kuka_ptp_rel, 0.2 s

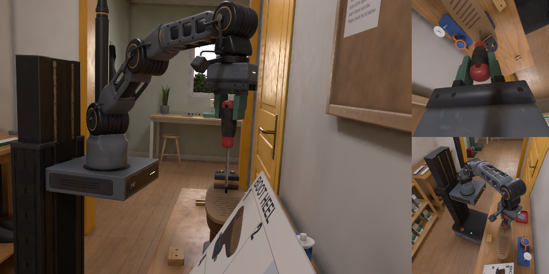R joints 35 44 41 0 94 73, 531 -334 342, 0 0 -100, -95 32 0, 31. Torso joints 506. Base. Camera 637 -1035 390, -21 97 -14, 97 22 5

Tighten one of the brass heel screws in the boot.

PTP_REL {A1 0.05, A2 0.21, A3 -1.43, A4 0.01, A5 1.19, A6 -0.06}
GRIP(26.6)
